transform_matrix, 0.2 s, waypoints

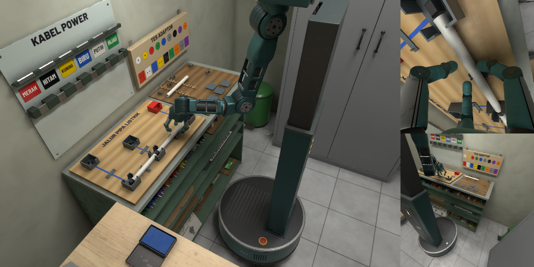R 431 166 902, 30 -1 -95, -45 88 -15, 39, tips 0 -28 152, 24 14 153, -24 14 152. Base. Camera -208 988 1823, 38 -62 -68, -88 -47 -6
matrix: -0.840 -0.453 0.298 0.431 -0.476 0.880 -0.006 0.166 -0.259 -0.146 -0.955 0.902; gripper: 0.039; thumb: 0.000 -0.028 0.152; index: 0.024 0.014 0.153; middle: -0.024 0.014 0.152
base: 0.000 0.000 0.000

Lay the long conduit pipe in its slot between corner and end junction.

matrix: -0.840 -0.473 0.265 0.432 -0.492 0.870 -0.008 0.164 -0.227 -0.137 -0.964 0.940; gripper: 0.040; index: 0.025 0.014 0.152; middle: -0.025 0.014 0.153
